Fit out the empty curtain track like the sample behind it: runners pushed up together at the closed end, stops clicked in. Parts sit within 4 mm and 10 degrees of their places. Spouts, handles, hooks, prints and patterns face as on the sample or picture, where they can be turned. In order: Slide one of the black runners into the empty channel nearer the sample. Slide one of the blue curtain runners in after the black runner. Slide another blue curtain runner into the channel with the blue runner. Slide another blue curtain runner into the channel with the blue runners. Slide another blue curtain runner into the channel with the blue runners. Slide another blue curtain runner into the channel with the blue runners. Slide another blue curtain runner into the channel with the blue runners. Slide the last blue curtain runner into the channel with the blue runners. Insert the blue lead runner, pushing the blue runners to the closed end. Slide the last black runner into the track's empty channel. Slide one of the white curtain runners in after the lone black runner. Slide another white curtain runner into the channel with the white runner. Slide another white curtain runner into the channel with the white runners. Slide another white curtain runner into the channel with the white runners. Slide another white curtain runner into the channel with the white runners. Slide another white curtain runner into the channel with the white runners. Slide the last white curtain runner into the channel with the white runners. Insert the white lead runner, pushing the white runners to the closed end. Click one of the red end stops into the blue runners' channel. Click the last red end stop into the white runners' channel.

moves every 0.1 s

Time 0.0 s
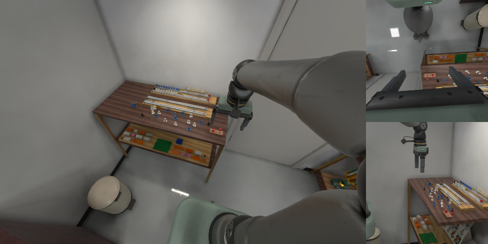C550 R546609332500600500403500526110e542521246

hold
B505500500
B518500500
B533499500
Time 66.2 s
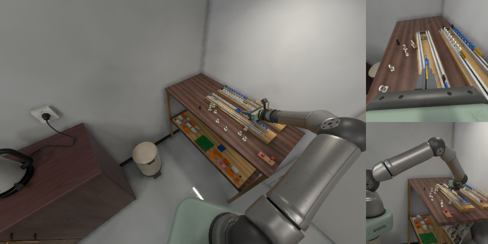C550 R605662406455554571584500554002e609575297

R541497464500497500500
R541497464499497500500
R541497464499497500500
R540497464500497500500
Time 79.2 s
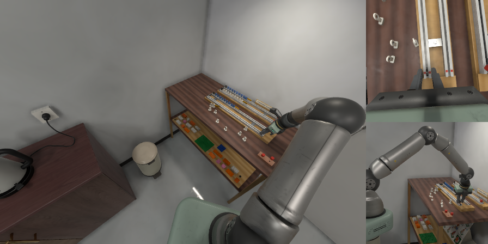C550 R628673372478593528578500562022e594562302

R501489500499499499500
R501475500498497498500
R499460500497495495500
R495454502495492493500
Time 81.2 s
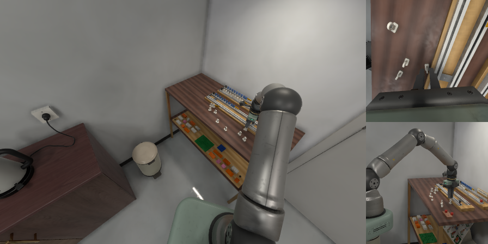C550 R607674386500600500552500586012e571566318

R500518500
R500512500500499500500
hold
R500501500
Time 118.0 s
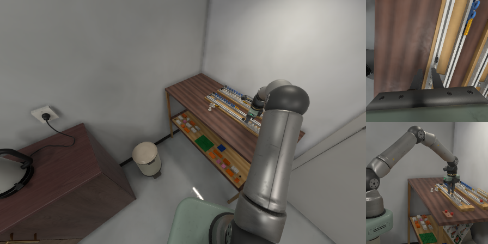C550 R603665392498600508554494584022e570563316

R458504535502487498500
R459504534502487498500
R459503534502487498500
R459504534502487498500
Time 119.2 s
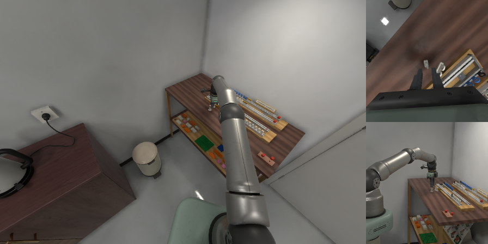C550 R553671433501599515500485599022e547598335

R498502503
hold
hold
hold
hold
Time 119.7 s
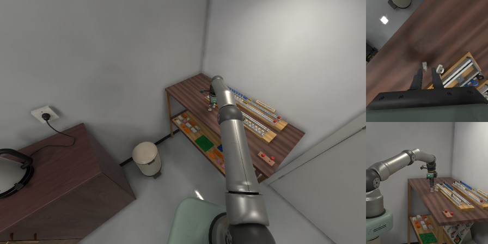C550 R552672434501599516499484599022e547599335

hold
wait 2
R501513500
R501524500
R501521500
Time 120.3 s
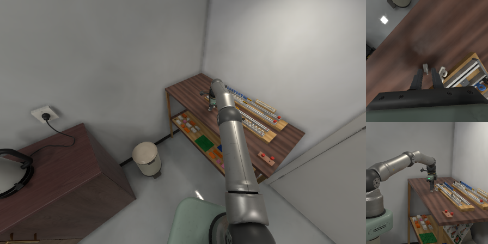C550 R552678433501599515499485599022e547602336

R500508500
R500502500
hold
R500500500500500500478
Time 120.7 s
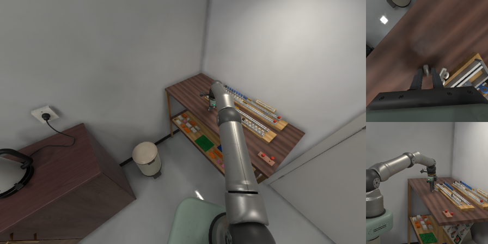C550 R553679434501599516499484599016e547603336

hold
hold
hold
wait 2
R502493498500502501500
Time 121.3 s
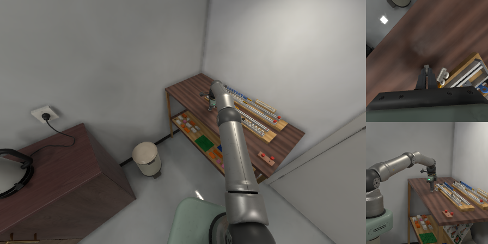C550 R553679433501599515500485599004e547603336

R507486494499505501500
R521484483499507501500
R533489471498510502500
R539490465498512502500
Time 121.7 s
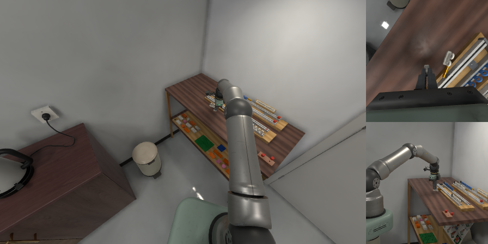C550 R563673425500599514513486598004e551589333

R540493465497512501500
R539493466497512501500
R540492466497512502500
R540492466498512502500
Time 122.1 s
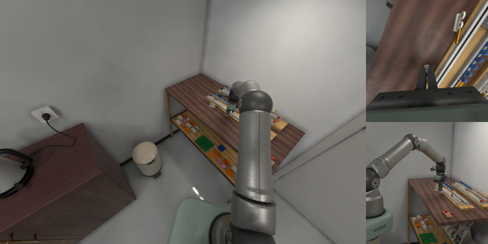C550 R581670410500599510531490595004e559574326

R539493466498512501500
R539493466497512501500
R539493466497512501500
R540493465497513501500
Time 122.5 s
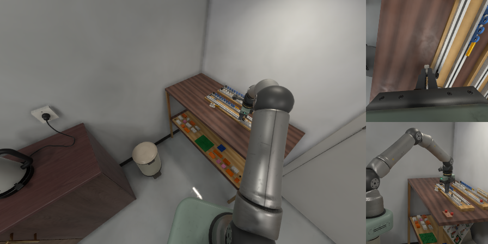C550 R599667394500600507549494587004e566565319

R539492466498513501500e518486485
R539493466498512500500e518488485
R539493466497512500500
R539493466497512501500
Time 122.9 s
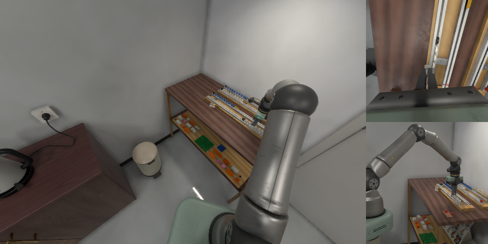C550 R616663380500600503565498576004e573560312

R539492466498512500500
R539494467498512500500
R536498470498512500500
R525512479498508500500
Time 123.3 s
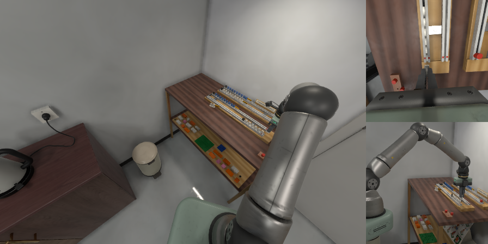C550 R633662366500600500577500564004e579558308

R512523489499503500500
R504526496
R501522499
R500512500
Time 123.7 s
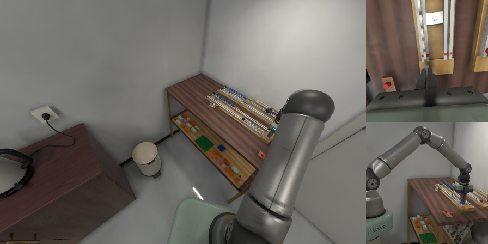C550 R635672364500600500578500563004e583562310

hold
R500500500
hold
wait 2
R498502502
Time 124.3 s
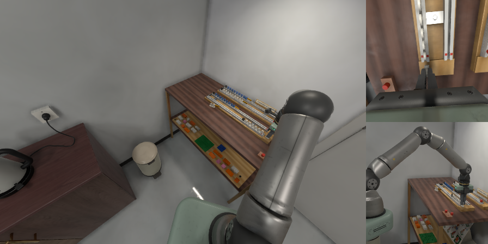C550 R635673364500600500578500563004e583563310

R495503505
R493503509
R491501512
R489500514500501500500
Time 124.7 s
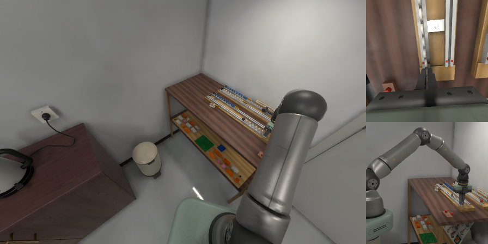C550 R631673368500600499578500563004e582564312

R488500517
R492500511
R497500504500500500518
R500499501
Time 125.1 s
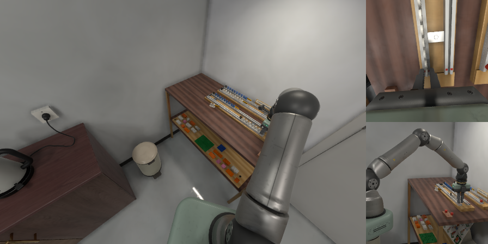C550 R628673372500600499578500562022e579566314

hold
R500500500
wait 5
R499500499
hold
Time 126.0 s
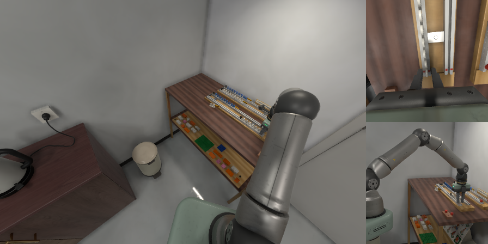C550 R628673372500600499578500562022e579565314

R500500500
hold
R500498500
R500489501501499501500
R497480504502499502500
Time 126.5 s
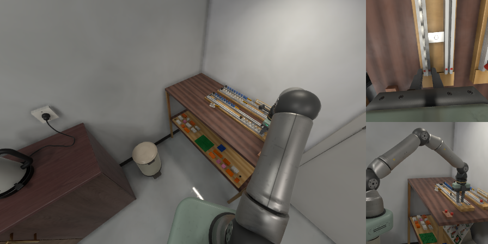C550 R628671372499600500578501563022e579564313

R486479515504499504500
R473483528507498507497
R465491537508497508500
R463499540507498507500
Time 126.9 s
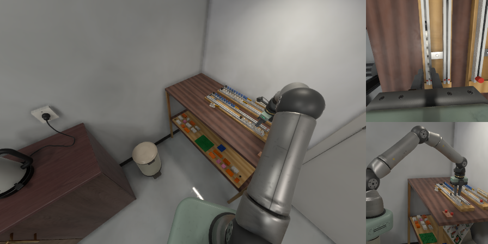C550 R618664383491599509576502565019e578562312

R461503541507498507500
R461502541507498507500
R462502540507498507500
R462503541507498507500
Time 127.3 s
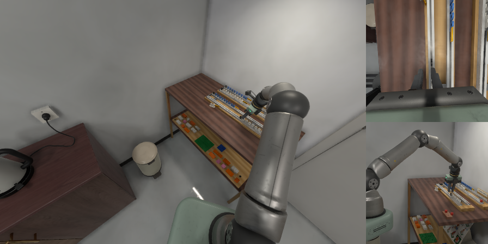C550 R600665401480596518574503567019e576569317

R461502541508498506500
R462502541508498506500
R462502541508498507500
R462502541508498507500
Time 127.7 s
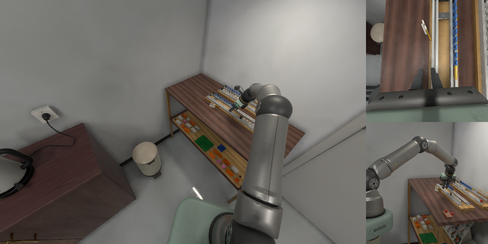C550 R583666419470591527571503570019e573578324

R462501540508498506500
R462502540507498506500
R462502541507498506500
R464503539508498506500
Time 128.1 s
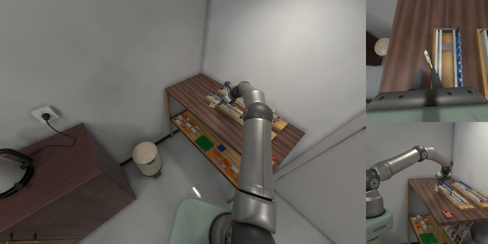C550 R566667436460585535569502573019e569593331

R473508529507499505500
R484512517505499504500
R494508508503500503500
hold
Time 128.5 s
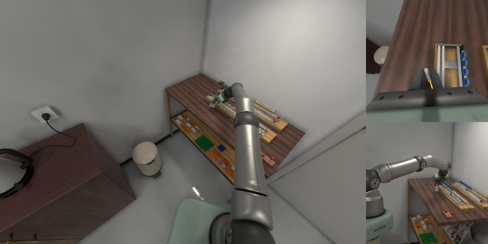C550 R557670445454579541568501574019e566607334

R501500500501500500500
hold
hold
R500510500
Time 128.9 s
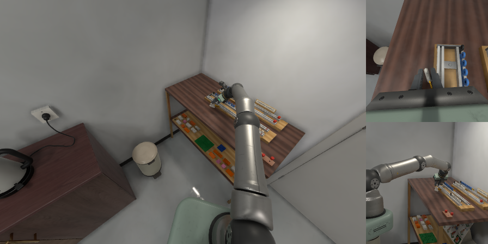C550 R558670445454579542568500574019e566607334

R499519500
R499516500
R500506500
hold
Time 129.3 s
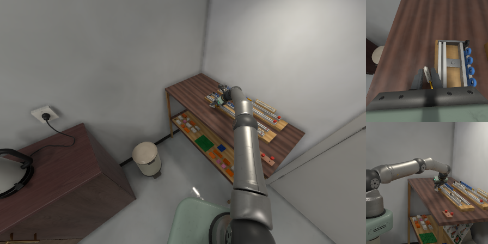C550 R557676445454579542567500574019e566611334

R500501500
R500500500500500500481
hold
hold
